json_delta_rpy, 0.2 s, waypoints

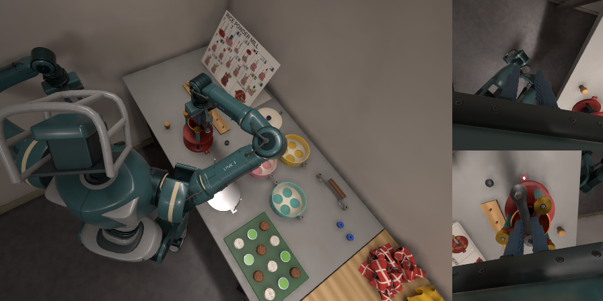R 375 -192 205, 0 0 -100, -73 69 0, 13. L 302 281 231, 0 0 -100, 71 -70 0, 25. Base. Camera -126 -336 1020, 44 2 -90, 23 -97 9

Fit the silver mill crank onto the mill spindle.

{"right": {"position": {"x": -0.2, "y": 0.1, "z": -0.1}, "rotation": {"roll": 0.0, "pitch": -0.1, "yaw": 0.0}, "grip": 0.00}, "left": {"position": {"x": -0.2, "y": 0.1, "z": -0.2}, "rotation": {"roll": 0.0, "pitch": -0.2, "yaw": 0.0}}, "base": {"forward": 0.1, "left": 0.0, "turn_left": 0.0}}
